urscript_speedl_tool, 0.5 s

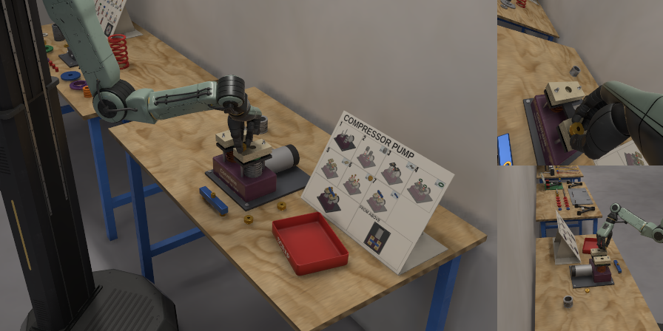R -26 912 1549, 1 100 0, 32 0 95, 17, tips 18 38 148, 32 75 150, 7 74 149, -13 52 67. Base. Camera 1103, 0 54 84, 100 1 0

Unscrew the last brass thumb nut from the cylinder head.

speedl(in_tool([0.000, 0.000, -0.001, 0.00, -0.01, -0.18]), a=5)
rq_move(213)
set_thumb([-0.005, -0.035, 0.010])
set_index([0.003, 0.022, 0.006])
set_middle([0.000, 0.015, 0.005])
set_ring([0.000, 0.000, 0.000])
set_base([0.000, 0.000, 0.000])
